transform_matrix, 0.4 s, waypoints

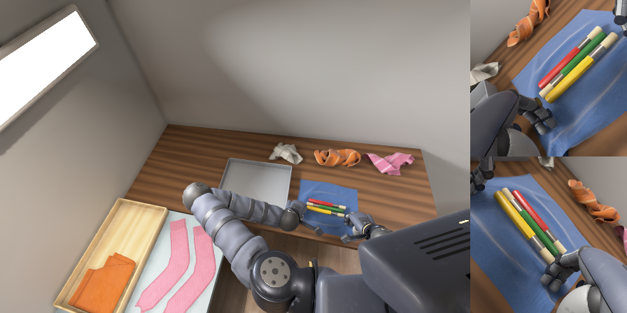R 373 -41 14, 0 0 -100, 97 23 0, 36, tips 15 22 124, 24 73 125, 6 72 125, -10 40 66, -21 39 60. L 387 162 15, 0 0 -100, -96 28 0, 40, tips 15 -18 124, 24 -74 125, 6 -73 125, -10 -40 66, -21 -39 59. Base. Camera -27 213 972, 58 24 -78, 21 -97 -14
right matrix: -0.233 0.972 0.004 0.373 0.972 0.233 0.002 -0.041 0.001 0.004 -1.000 0.014; gripper: 0.036; thumb: 0.015 0.022 0.124; index: 0.024 0.073 0.125; middle: 0.006 0.072 0.125; ring: -0.010 0.040 0.066; little: -0.021 0.039 0.060
left matrix: -0.283 -0.959 0.003 0.387 -0.959 0.283 0.001 0.162 -0.001 -0.002 -1.000 0.015; gripper: 0.040; thumb: 0.015 -0.018 0.124; index: 0.024 -0.074 0.125; middle: 0.006 -0.073 0.125; ring: -0.010 -0.040 0.066; little: -0.021 -0.039 0.059
base: 0.000 0.000 0.000

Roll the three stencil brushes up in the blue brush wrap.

right matrix: -0.233 0.972 0.000 0.371 0.972 0.233 0.000 -0.042 0.000 0.000 -1.000 0.012; gripper: 0.038; thumb: 0.015 0.020 0.125; index: 0.024 0.073 0.126; middle: 0.006 0.073 0.126
left matrix: -0.283 -0.959 0.004 0.386 -0.959 0.283 0.000 0.163 -0.001 -0.004 -1.000 0.014; gripper: 0.032; thumb: 0.016 -0.026 0.124; index: 0.024 -0.070 0.125; middle: 0.006 -0.069 0.125; ring: -0.010 -0.040 0.064; little: -0.021 -0.039 0.057
